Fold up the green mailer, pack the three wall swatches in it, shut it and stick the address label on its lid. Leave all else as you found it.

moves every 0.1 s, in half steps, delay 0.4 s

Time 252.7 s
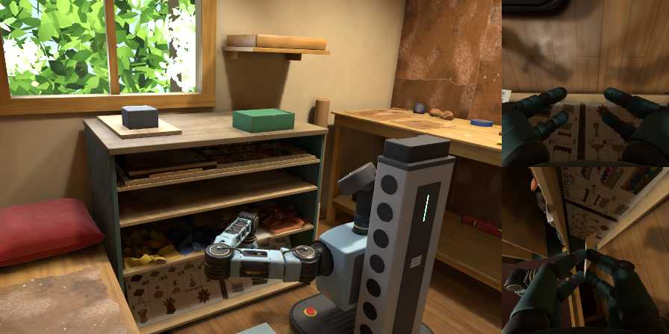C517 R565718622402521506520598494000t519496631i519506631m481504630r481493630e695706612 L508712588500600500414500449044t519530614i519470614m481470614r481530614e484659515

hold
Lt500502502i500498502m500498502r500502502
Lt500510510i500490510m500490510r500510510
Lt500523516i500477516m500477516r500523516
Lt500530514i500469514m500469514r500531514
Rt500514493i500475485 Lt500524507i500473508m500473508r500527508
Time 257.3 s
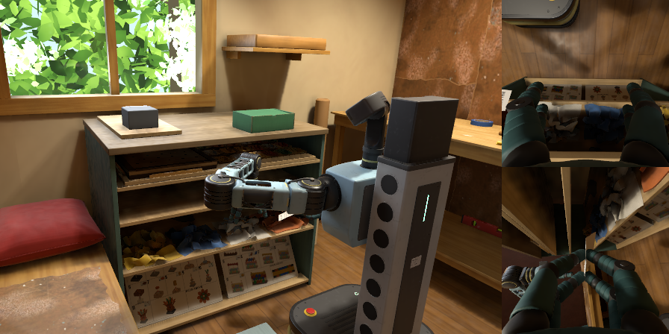C517 R565656622402521507521598498000t519496631i519506631m481504630r481493630e695647610 L508650588500600500414500449112t519566631i519434631m481434631r481566631e484598515

R500438500e499440501 L501438499e500440500
R501440499e500440500 L501440499e500440500
R501442499e500440500 L501440499e500442503
R501440499e500440500 L501440499e500440503
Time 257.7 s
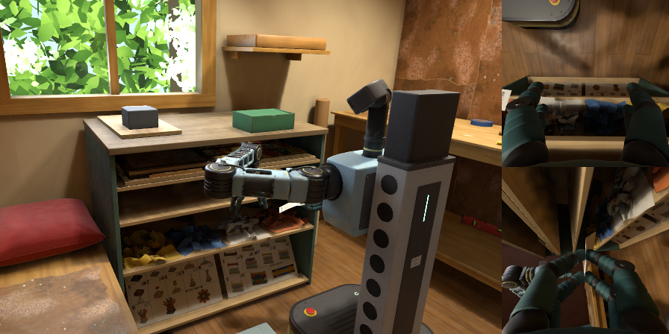C517 R565647622402521507521598498000t519496631i519506631m481504630r481493630e695638610 L508641588500600500414500449112t519566631i519434631m481434631r481566631e484589515

R501440499e499440501 L501438499e500440503
R501440499e499442501 L501440499e500440503
R501442499e499444501 L501442499e500444503
R501444499e500444500 L501444499e500446503
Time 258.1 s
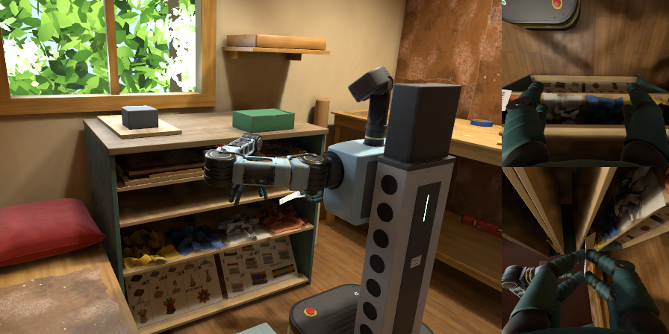C517 R565638622402521507521598498000t519496631i519506631m481504630r481493630e695629610 L508631588500600500414500449112t519566631i519434631m481434631r481566631e484579515

R500448500e500444500 L500448500e500446503
R501454501e500444500 L500454500e499444501
R501460499e500452500 L500460500e499452501
R501470499e500464500 L501470499e500464500
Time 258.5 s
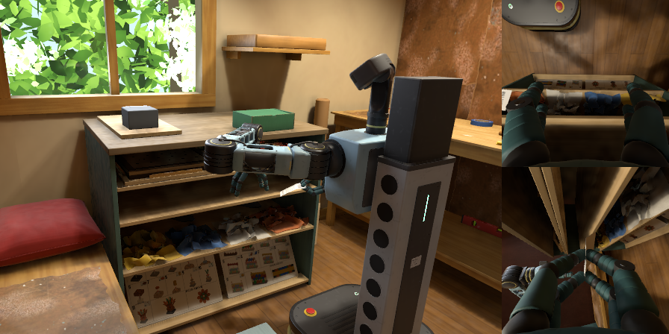C517 R565628622402521507521598498000t519496631i519506631m481504630r481493630e695619610 L508622588500600500414500449112t519566631i519434631m481434631r481566631e484570515

R501478499e500476500 L501478499e500478500
hold
hold
hold
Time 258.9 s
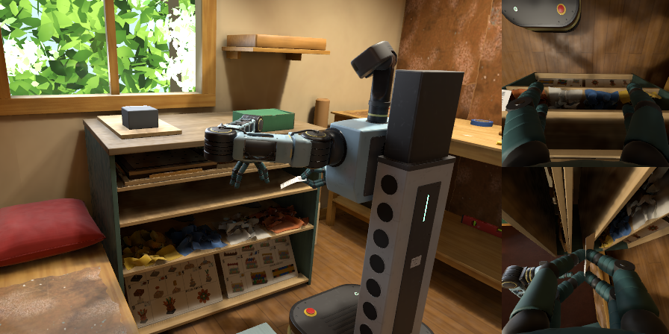C517 R565621622402521507521598498000t519496631i519506631m481504630r481493630e695611610 L507614588500600500414500449112t519566631i519434631m481434631r481566631e484561515

hold
R501496499 L501496499
R501490499e500494500 L501490499e500492503
R501482499e500484500 L501482499e500484503
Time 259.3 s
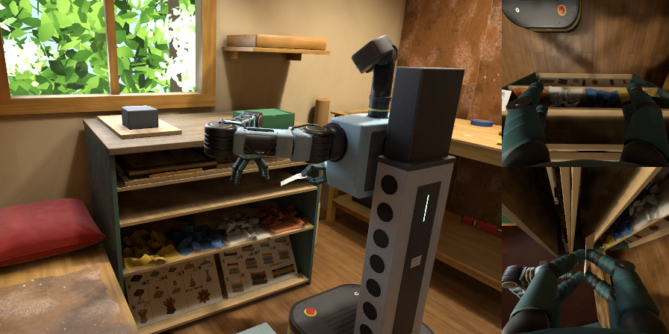C517 R565618622402521507521598498000t519496631i519506631m481504630r481493630e695608610 L508612588500600500414500449112t519566631i519434631m481434631r481566631e484558515

R501472499e499472501 L501470499e500472503
R501462499e499462501 L501460499e500462503
R501452499e499454501 L501450499e500454503
R501440499e499448501 L501442499e500448503
